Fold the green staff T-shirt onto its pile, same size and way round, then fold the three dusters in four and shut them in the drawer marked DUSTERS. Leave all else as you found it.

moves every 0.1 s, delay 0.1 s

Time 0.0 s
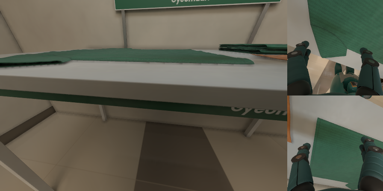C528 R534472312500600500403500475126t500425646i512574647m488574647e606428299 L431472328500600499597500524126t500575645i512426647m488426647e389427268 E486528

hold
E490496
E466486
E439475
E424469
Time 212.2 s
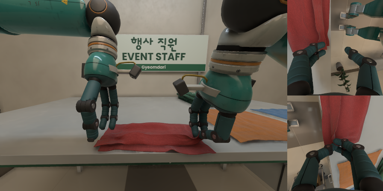C508 R531531300500594534500466594000t500499641i512504644m488505644e600505284 L475524296500597478501478403050t500534646i512467647m488467647e401465297 E500509

Rt500516490i500486493m500485492
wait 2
L502500502
L505500504501500500500
L508501506502500500500
L511502508503500500500
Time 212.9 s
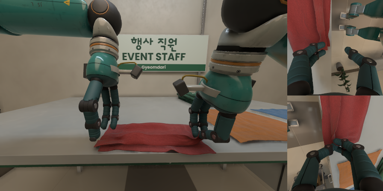C508 R531531300500594534500466594000t500499641i512504644m488505644e600505284 L476524297500598479501479402050t500534646i512467647m488467647e403465298 E500509

L513503509503500500500
L514504509503500500500
L513505508504500500500
L512506507504500500500
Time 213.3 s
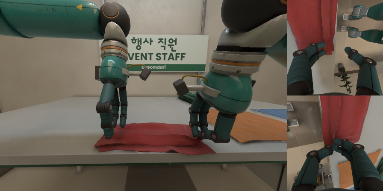C508 R531531300500594534500466594000t500499641i512504644m488505644e600505284 L482526301500599483501483401050t500534646i512467647m488467647e409466300 E500509

L511508505504500499500
L510510504503500499500
L508513503e509503503
L507515502
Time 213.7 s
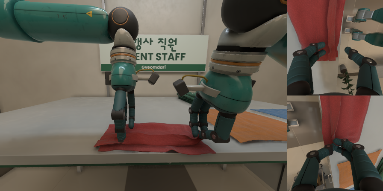C508 R531531300500594534500466594000t500499641i512504644m488505644e600505284 L486530303500599487500487401050t500534646i512467647m488467647e413468302 E500509

L505512499
L502506494
L499502490
L498501488
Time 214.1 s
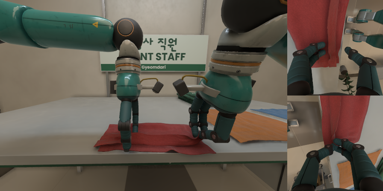C508 R531531300500594534500466594000t500499641i512504644m488505644e600505283 L488534302500599488500488401050t500534646i512467647m488467647e414470302 E500509

L498500488
L498500491
L499500495
hold
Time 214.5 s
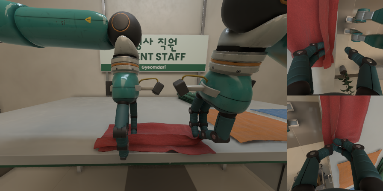C508 R531531300500594534500466594000t500499641i512504644m488505644e600505283 L487534297501599488500488401050t500534646i512467647m488467647e413470302 E500509

hold
hold
L498500500
Re502493502 L495500499
Re504489503 L493500499
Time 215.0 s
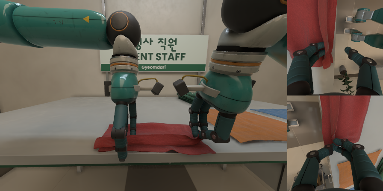C508 R531531300500594534500466594000t500499641i512504644m488505644e601504284 L486534297500599488500488401050t500534646i512467647m488467647e412470301 E500509

Re503489503 L492500498
R500500499499500500500e503491502 L490499498
R500501499e502491501 L489499497
R500501499499500500500e502491501 L490499496
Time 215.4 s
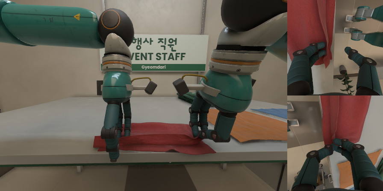C508 R531531300500594534500466594000t500499641i512504644m488505644e602499285 L482533296501599488500488401050t500534646i512467647m488467647e408469300 E500509

R500501499499500500500e502493501 L490499495
R500502498498500500500e502492502 L490498494
R500503498496500500500e502492501 L491497493
R500503498496500500500e502492501 L493498492
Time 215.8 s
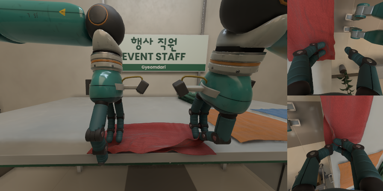C508 R531532299500595530500470595000t500499641i512504644m488505644e603496285 L478533293501599488500488401050t500534646i512467647m488467647e403468298 E500509

R500503498497500500500e503491501 L494499492
R500503498497500500500e502492501 L496500491
R500502498497500500500e502492501 L498500491
R500502498e502492501 L499501493
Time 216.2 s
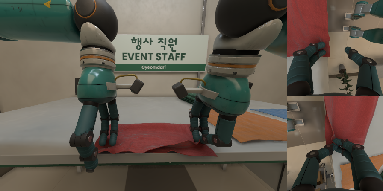C508 R531533298500597526499474597000t500499641i512504644m488505644e604492286 L476532290501599488500488401050t500534646i512467647m488467647e402468297 E500509

R500502498499500500500e502493501 L500502495
hold
R500500500
hold
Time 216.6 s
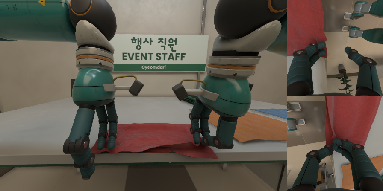C508 R531533298500597525499475597000t500499641i512504644m488505644e604490286 L476533288500599488500488401050t500534646i512467647m488467647e402468297 E500509

hold
R500500499499500500500e501496500
R500500498498500500500e502492501
R500500498497500500500t500510494i500491495m500490495
R500500497496500500500t500497501i500501500m500500499
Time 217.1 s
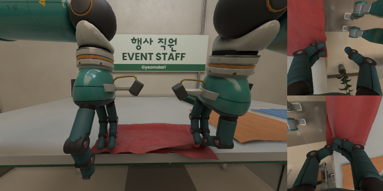C508 R531533297500597522499478597000t500499641i512504644m488505644e605489286 L476533288500599488500488401050t500534646i512467647m488467647e402468297 E500509

R500499496496500500500t500486504i500510502m500509502
R500500494495500500500
R500500494494500500500t500481504i500514502m500512502
R500500494494500500500t500492501i500506501m500506501
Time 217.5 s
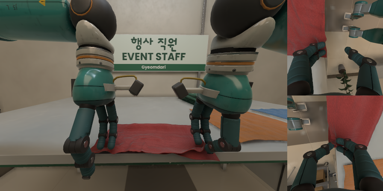C508 R531533295500599515499485599011t500485645i512514646m488513646e605488287 L476533288500599488500488401050t500534646i512467647m488467647e402468297 E500509

R500500494494500500500t500493500i500507500m500508500
R500500493494500500500t500498500m500505500
R500500493494500500500t500495500i500506500m500507500
R500500493494500500500m500504500
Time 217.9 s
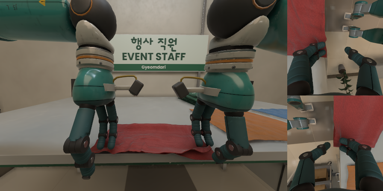C508 R531533292500600506499494600025t500478646i512521646m488520646e604488287 L476533288500599488500488401050t500534646i512467647m488467647e402468297 E500509

R500500493493500500500t500495500i500505500m500505500
R500500494494500500500
R500500495495500500500t500496500i500504500m500504500e501496500
R500500495495500500500t500497500i500504500m500504500e500493501
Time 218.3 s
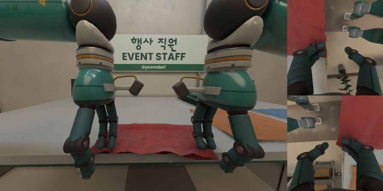C508 R531533289500600498499502600035t500473646i512525646m488525646e604488287 L476533288500599488500488401050t500534646i512467647m488467647e402468297 E500509

R500500496
R501500498498501500500
Rt500499500
R500500500499500500500
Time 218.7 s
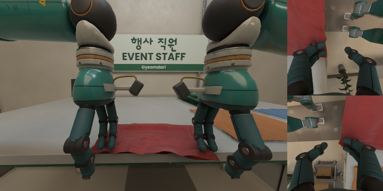C508 R531533288500600494500506600040t500471646i512528646m488528647e605487287 L476533288500599488500488401050t500534646i512467647m488467647e402468297 E500509

hold
hold
R500493501501500500500t500499500i500501500m500501500 L500493501501500500500
R499486502t500497500i500503500m500503500 L499486502502500500500
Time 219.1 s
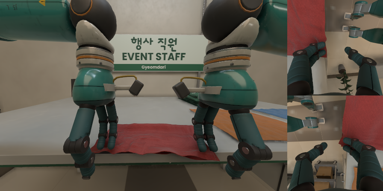C508 R531532288500600494500506600041t500471646i512528646m488528647e605487287 L476532288501599488500488401050t500534646i512467647m488467647e402467297 E500509

R498481505501500500500e498481505 L498482505503500501500
R496480509502500500500t500496500i500503500m500504500e497475506 L496481509503500501500t500502500i500498500m500498500
R488481516502500500500i500503500e488481511 L490481516503500500500
R479484524502500500500t500496500i500504500m500504500e478487516 L482483523504500500500t500503500i500497500m500497500
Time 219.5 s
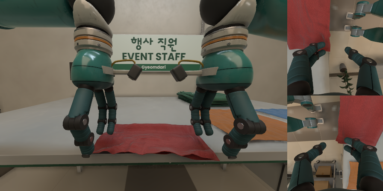C508 R527523293500600496500504600049t500467646i512532646m488532646e602478290 L473523294500600493500493400052t500535646i512466647m488466647e399462295 E500509

R470487531502500500500t500496500i500504500m500504500e471483519 L473487529504500500500m500497500
R465488535502500500500t500496500i500504500m500504500e465484520 L469489533504500500500t500503500i500497500m500497500
R463491536502500500500t500496500i500504500m500504500e461491519 L467492535504500500500i500497500m500497500
R463495535502500500500t500496500i500504500m500504500 L467495534503500500500t500504500i500496500m500497500
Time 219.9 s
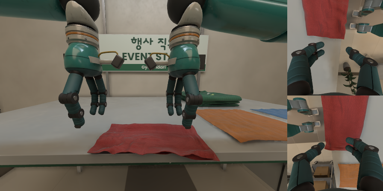C508 R515519306501600499500501600056t500463646i512536646m488536646e588473299 L461519307500600498500498400058t500538646i512463647m488463647e389459288 E500509

R465496534 L469496533
R467498533t500497500i500503500m500503500 L471497532t500503500i500497500m500497500
R467498532 L472498531501500501500
R467498531t500497500i500503500m500503500 L471498531t500502500i500498500m500497500e494498494
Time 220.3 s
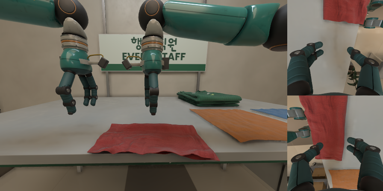C508 R500517321501600499500501600063t500459646i512539646m488539646e571472304 L449517321500600500500500400064t500541646i512460647m488460647e384460284 E500509

R467498531 L471498531i500498500e496496495
R467499530t500498500i500503500m500503500 L472499530t500502500i500498500m500498500e497499497
R471500526i500502500m500502500 L475500526
R476501521t500499500 L479500522t500502500i500498500m500498500
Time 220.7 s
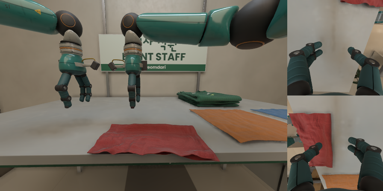C508 R486518333501600499500501600068t500457646i512542646m488542646e554471305 L437518333500600500500500400068t500543646i512458647m488458647e383460282 E500509

R482498516t500499500 L485498517
R488500511 L490500511i500499500m500499500
R494500506 L495500505
hold
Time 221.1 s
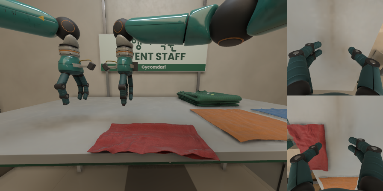C508 R480517339501600500500500600069t500456646i512542646m488543646e545469305 L432517339500600500500500400070t500544646i512457647m488457647e383459283 E500509

R500500500501500500500
hold
hold
B500499500
B500497500
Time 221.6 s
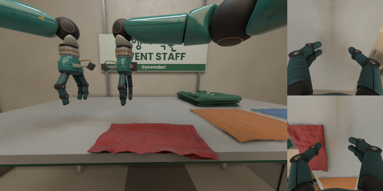C508 R480517339501600501500499600069t500456646i512542646m488543646e546469305 L432517339500600500500500400070t500544646i512457647m488457647e383459283 E500509

B500494500
B499491500
B499489500
B499486500
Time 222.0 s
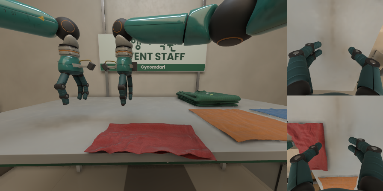C509 R480521338501600501500499600069t500456646i512542646m488543646e546473304 L431521338500600500501500400070t500544646i512457647m488457647e383463282 E500509

B499484500
B499482500
B499480500
B498478500
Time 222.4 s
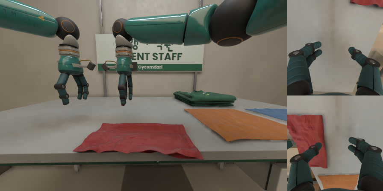C509 R484515341501600501499499600069t500456646i512542646m488543646e551468308 L435515340500600500502500400070t500544646i512457647m488457647e388458283 E500509

B498476500
B498474500
B498472500
B498470500
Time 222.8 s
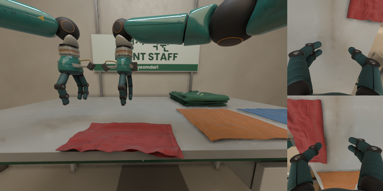C508 R483514339501600501499499600069t500456646i512542646m488543646e551466306 L435514338500600500502500400070t500544646i512457647m488457647e388457281 E500509

B498468500
B498467499
B498466499
B497464500
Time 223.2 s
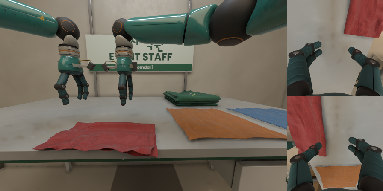C509 R491515336501600501498499600069t500456646i512542646m488543646e557467302 L443515335500600500502500400070t500544646i512457647m488457647e395457278 E500509

B497463500
B497462500
B498461500
B498461500
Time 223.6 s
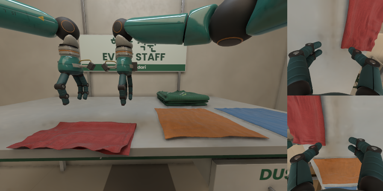C509 R489518339501600501498499600069t500456646i512542646m488543646e558470306 L441518338500600500502500400070t500544646i512457647m488457647e395461281 E500509

B497460500
B497460500
B497460500
B497460500
